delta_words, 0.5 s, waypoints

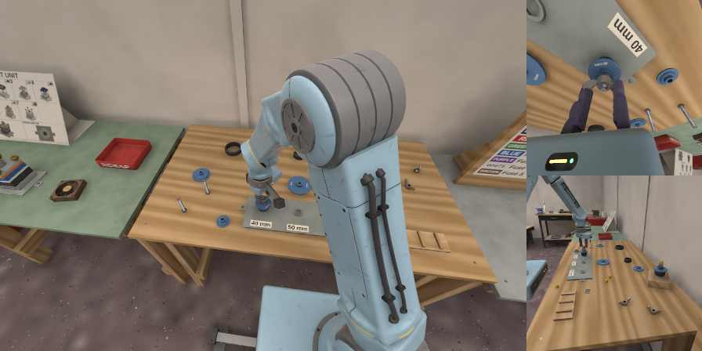R -10 567 396, -1 100 -1, -68 -1 -73, 32. Base. Camera 653, 0 76 66, 100 0 0

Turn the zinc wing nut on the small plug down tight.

R left 4 down 2 away 16 cw 64 tipright 1 close 1 B500500500
